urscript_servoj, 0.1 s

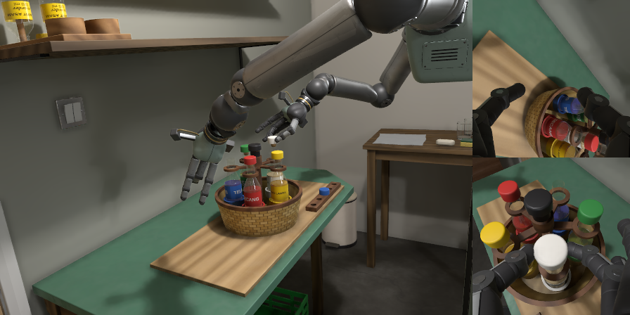R joints 26 27 -43 114 -45 -39 147, 536 53 285, 49 65 -59, 80 -60 0, 30, tips 0 -25 144, 23 77 145, 0 22 146, -23 77 145. L joints 97 82 -123 97 -15 10 -132, 613 438 302, 67 -38 -64, 23 -71 66, 58, tips 0 38 145, 23 -101 131, 0 -37 147, -23 -102 129. Torso joints 919. Camera 106 1218 564, 43 -86 -26, -90 -42 -9
servoj([0.4548, 0.4778, -0.7423, 1.9811, -0.7922, -0.6817, 2.5640]) # right
rq_move(195) # right
set_thumb([0.000, -0.025, 0.144]) # right
set_index([0.023, 0.077, 0.145]) # right
set_middle([0.000, 0.022, 0.146]) # right
set_ring([-0.023, 0.077, 0.145]) # right
servoj([1.6933, 1.4358, -2.1402, 1.6953, -0.2671, 0.1829, -2.3107]) # left
rq_move(138) # left
set_thumb([0.000, 0.038, 0.145]) # left
set_index([0.023, -0.101, 0.131]) # left
set_middle([0.000, -0.037, 0.147]) # left
set_ring([-0.023, -0.102, 0.129]) # left
set_torso([0.919])

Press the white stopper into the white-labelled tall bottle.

servoj([0.4560, 0.4712, -0.7448, 1.9737, -0.7847, -0.6840, 2.5567]) # right
rq_move(224) # right
set_thumb([0.000, 0.006, 0.130]) # right
set_middle([0.000, -0.025, 0.118]) # right
servoj([1.6937, 1.4362, -2.1401, 1.6967, -0.2675, 0.1818, -2.3110]) # left
rq_move(137) # left
set_thumb([0.000, 0.039, 0.145]) # left
set_index([0.023, -0.103, 0.128]) # left
set_middle([0.000, -0.038, 0.147]) # left
set_ring([-0.023, -0.102, 0.130]) # left
